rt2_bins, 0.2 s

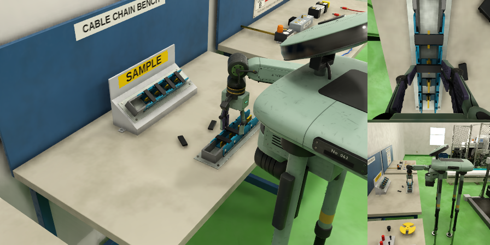R 518 -141 57, 0 0 -100, 98 18 0, 57. Base. Camera -277 866 930, 60 -57 -56, -69 -72 0

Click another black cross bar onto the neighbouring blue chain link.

0 128 128 121 128 128 128 159 128 128 128
